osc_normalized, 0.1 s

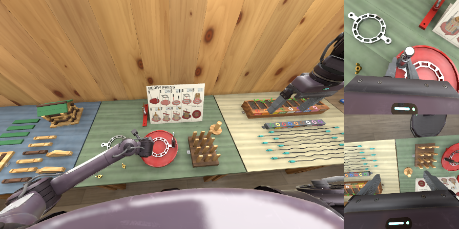R 352 -441 473, 0 0 -100, 0 100 0, 110. L 445 146 106, 50 27 -83, 48 -88 0, 24. Base. Camera 130 -9 777, 61 -6 -79, -10 -99 0

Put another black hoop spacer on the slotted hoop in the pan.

[0.000, 0.000, 0.000, 0.000, 0.000, 0.000, -1.00, -0.002, 0.001, 0.001, 0.000, 0.000, 0.000, 0.22, 0.000, 0.000, 0.000]
